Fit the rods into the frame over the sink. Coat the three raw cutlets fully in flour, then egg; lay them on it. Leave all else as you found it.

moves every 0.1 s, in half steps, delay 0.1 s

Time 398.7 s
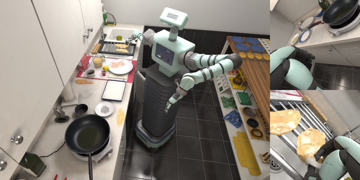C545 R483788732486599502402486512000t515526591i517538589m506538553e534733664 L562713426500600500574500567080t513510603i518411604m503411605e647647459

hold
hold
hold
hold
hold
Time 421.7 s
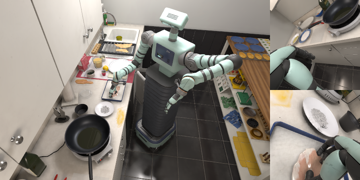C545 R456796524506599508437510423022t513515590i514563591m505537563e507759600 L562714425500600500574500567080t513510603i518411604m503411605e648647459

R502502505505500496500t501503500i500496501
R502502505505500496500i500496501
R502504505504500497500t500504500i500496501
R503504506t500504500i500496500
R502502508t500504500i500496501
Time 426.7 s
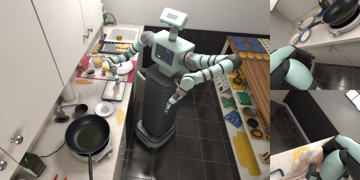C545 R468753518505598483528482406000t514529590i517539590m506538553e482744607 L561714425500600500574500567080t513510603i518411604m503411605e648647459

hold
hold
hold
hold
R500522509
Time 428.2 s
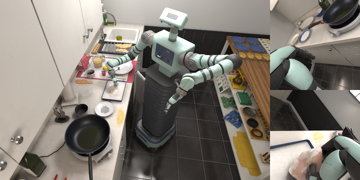C545 R460781541505598483528482406000t514529590i517539590m506538553e497751623 L562714426500600500574500567080t513510603i518411604m503411605e648647459

R490536536
R493520521
R498508508
hold
hold
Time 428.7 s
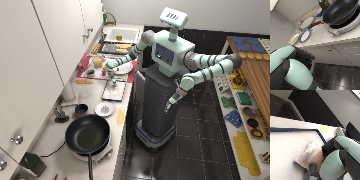C545 R457790549505598483528483406000t514529590i517539590m506538553e500752625 L562714426500600500574500567080t513510603i518411604m503411605e647647459

hold
hold
R499496506
R498498508t502507497i501498497m500500501
R498498508t500494501i498515502m500499503
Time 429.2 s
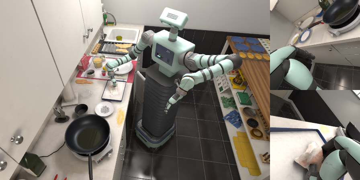C545 R457790549505599484528483406000t514529590i517539590m506538553e500752625 L562714426500600500574500567080t513510603i518411604m503411605e647647459

R500496509t498485501i496524502m500498507
R500496509t499483500i496526501m500500507
R497496510t499486500i496518499m500500507
R497492514t500493499m500500505
R497486519t500498499i499503500m500500502
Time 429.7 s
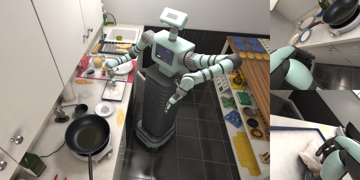C545 R456790552505599484528483406025t513513591i514565591m506537560e500751627 L562714426500600500574500567080t513510603i518411604m503411605e647647459

R494478520
R495468518
R496448512502506501500i500499500
R495432502504514500500e485482519
R491434491509528500500e485486510
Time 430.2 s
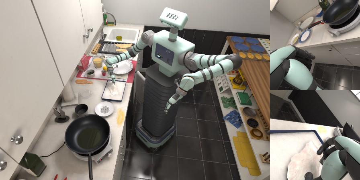C545 R455783556504599484526484405029t513511590i513568591m506537562e498748632 L562714426500600500574500567080t513510603i518411604m503411605e647647459

R489444483513540500500e486490506
R488452480516546500500e482488500
R487458482515546501500e478488495
R490466485511536501500e480490494
R493478492507524499500e486494492
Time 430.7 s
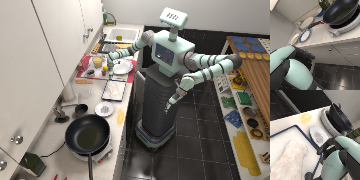C545 R451768552500600496491496401028t513511590i513568591m506537562e493744633 L562714426500600500574500567080t513510603i518411604m503411605e647647459

R497486496503512499500
R500492500
R502496501500500500500
hold
R501498503
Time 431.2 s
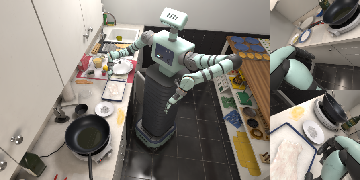C545 R450765550500600500479500402028t513511590i513568591m506537562e491743632 L562714426500600500574500567080t513510603i518411604m503411605e647647459

hold
R501498503502498501500
R501500503502486505500
R501502503502470508500
R503504504502456513500
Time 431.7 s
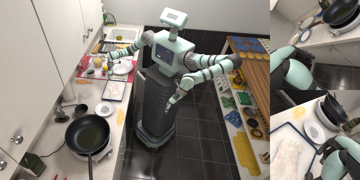C545 R450765551498600501484500401028t513511590i513568591m506537562e490743632 L562714426500600500574500567080t513510603i518411604m503411605e647647459

R502506505501446514500e487494495
R500506504503444515500
R502506505503444515500
R502506505503444515500
R502508505505444516500e486492488
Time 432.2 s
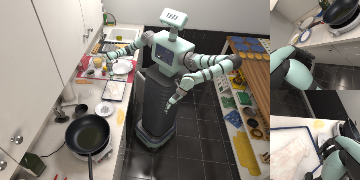C545 R450768552485599499532504405028t513511590i513568591m506537562e486740631 L562714426500600500574500567080t513510603i518411604m503411605e648648459

R501506507505444516500e487494486
R501506507503444515500
R501508507503444515500
R501506507503444515500
R501510507505444512500
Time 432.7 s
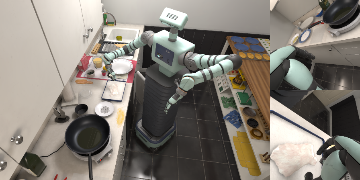C545 R449771553472596491575516436028t513511590i513568591m506537562e482738628 L562714426500600500574500567080t513510603i518411604m503411605e648647459

R499512506508444511500e482492479
R499514506510444507500e482492474
R499516506510444503500e479488471
R497518505512442499500e477486467
R497520505514442499500
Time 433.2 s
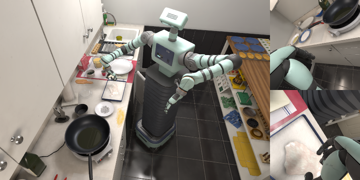C545 R449775554473594481596525486028t513511590i513568591m506537562e477735622 L562714426500600500574500567080t513510603i518411604m503411605e647647459

R498522504514444499500
R500522504514446499500
R499520506514444499500
R498520504513444498500
R498522504513444498500e483486464
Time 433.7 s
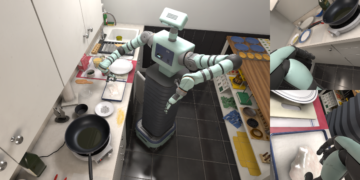C545 R448782555485597482588521542028t513511590i513568591m506537562e471731612 L561714426500600500574500567080t513510603i518411604m503411605e648647459

R498522504514444499500e479476466
R497522505514444499500e481476467
R498520504514448499500e489484469
R500520504512456499500e494494474
R500518504507468499500
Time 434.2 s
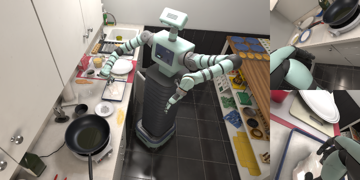C545 R448789556496599491554510584028t513511590i513568591m506537562e467726603 L561714425500600500574500567080t513510603i518411604m503411605e648647459

R501518503504482500500
R502518501503492499500
R502518501
R501518503
R501510503
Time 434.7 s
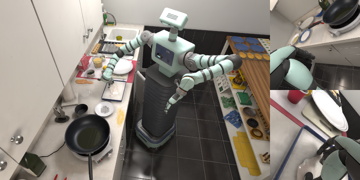C545 R447795556498600495539506592028t513511590i513567591m506537562e468729599 L562714426500600500574500567080t513510603i518411604m503411605e648648459

hold
R501504503
hold
Rt501502500i500498501
R500502500497500501500t501505500i501496501
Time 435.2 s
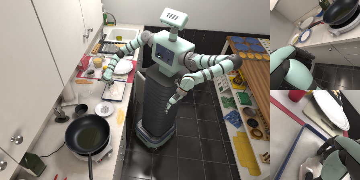C545 R447796556498600495539506592028t513511590i513567591m506537562e469730599 L562714425500600500574500567080t513510603i518411604m503411605e648647459

R500502500495500502500
R499502502i500495501
R499502502496500503500t500503500i500496501
R500502500495500502500i500496501
R500502500493500501500i500496501
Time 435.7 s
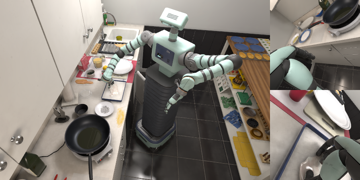C545 R447796556496600492539509592022t513515590i514563591m506537562e469730600 L562714425500600500574500567080t513510603i518411604m503411605e648647459

R498502499492502502500t500503500i500496501
R498502499494502503500i501496501
R500502500495500502500t501504500i501496501
R499502497495500502500t501504500i500496501
Rt501504500i500496501
